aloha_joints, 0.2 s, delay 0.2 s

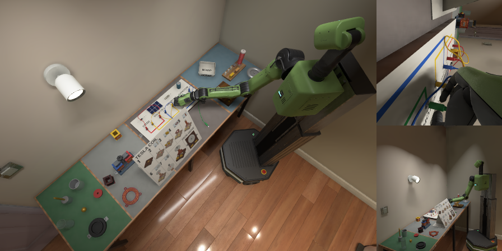R joints 14 11 73 -23 -58, 645 -304 45, 55 -64 -53, 76 65 0, 9, tips 18 30 108, 18 64 108, 7 44 71, -10 40 66. Torso joints 722. Base. Camera 655 489 1238, -5 -43 -90, -99 10 1
[0.252, 0.186, 1.270, -0.402, -1.012, 0.10, 0.018, 0.030, 0.108, 0.018, 0.064, 0.108, 0.007, 0.044, 0.071, -0.010, 0.040, 0.066, 0.722, 0.000, 0.000, 0.000]

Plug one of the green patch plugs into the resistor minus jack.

[0.254, 0.191, 1.306, -0.439, -1.009, 0.09, 0.017, 0.030, 0.107, 0.018, 0.063, 0.108, 0.006, 0.044, 0.074, -0.010, 0.040, 0.066, 0.722, 0.000, 0.000, 0.000]
